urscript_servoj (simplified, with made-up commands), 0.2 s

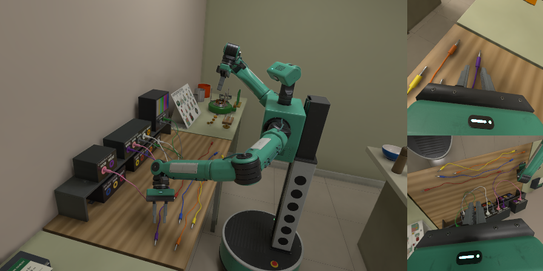R joints 124 14 -72 98 -62 88 -84, 409 92 453, 15 34 -93, 0 94 35, 5. L joints 103 76 -121 90 -124 98 126, 479 720 49, -25 66 -71, 93 36 0, 28. Torso joints 597. Base. Camera 168 1435 785, 20 -89 -42, -96 -26 8
right: servoj([2.1682, 0.2512, -1.2613, 1.7135, -1.0833, 1.5400, -1.4728])
right: rq_move(243)
left: servoj([1.8038, 1.3352, -2.1115, 1.5690, -2.1566, 1.7186, 2.2041])
left: rq_move(191)
set_torso([0.597])
set_base([0.000, 0.000, 0.0000])

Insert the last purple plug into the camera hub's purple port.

right: rq_move(237)
left: servoj([1.8015, 1.3355, -2.1115, 1.5650, -2.1576, 1.7136, 2.2009])
set_base([0.000, 0.000, -0.0003])
